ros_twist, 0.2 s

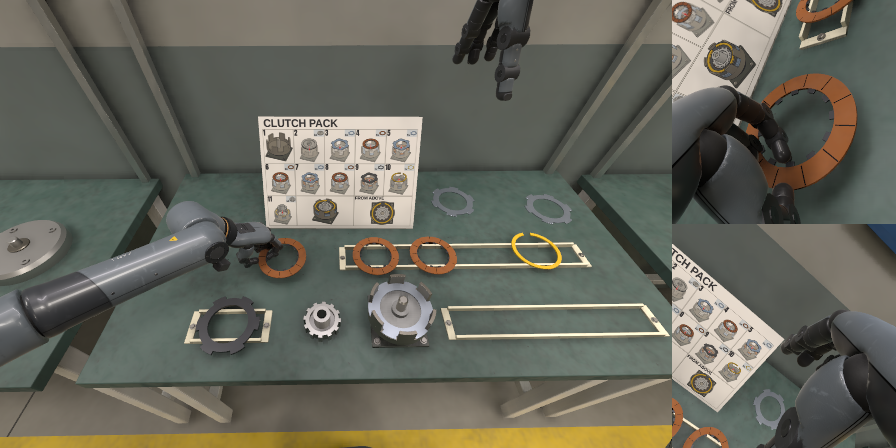R 519 -229 486, 0 0 -100, 100 0 0, 96, tips 17 -13 122, 29 106 123, 6 107 125, -18 107 121. L 566 145 32, 1 1 -100, -60 80 0, 8, tips 15 -28 108, 25 -60 110, 6 -45 64, -13 -41 58. Base. Camera 128 -6 632, 67 -5 -74, -7 -100 0

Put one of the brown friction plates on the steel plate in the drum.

right_twist: {linear: {x: 0.000, y: 0.000, z: 0.000}, angular: {x: 0.00, y: 0.00, z: 0.00}}
right_gripper: {position: 0.096}
right_thumb: {thumb_x: 0.000, thumb_y: 0.000, thumb_z: 0.000}
right_index: {index_x: 0.000, index_y: 0.000, index_z: 0.000}
right_middle: {middle_x: 0.000, middle_y: 0.000, middle_z: 0.000}
right_ring: {ring_x: 0.000, ring_y: 0.000, ring_z: 0.000}
left_twist: {linear: {x: 0.000, y: 0.000, z: 0.000}, angular: {x: 0.00, y: 0.00, z: 0.00}}
left_gripper: {position: 0.000}
left_thumb: {thumb_x: 0.000, thumb_y: 0.000, thumb_z: 0.000}
left_index: {index_x: 0.000, index_y: 0.000, index_z: 0.000}
left_middle: {middle_x: 0.000, middle_y: 0.000, middle_z: 0.000}
left_ring: {ring_x: 0.000, ring_y: 0.000, ring_z: 0.000}
cmd_vel: {linear: {x: 0.000, y: 0.000}, angular: {z: 0.00}}
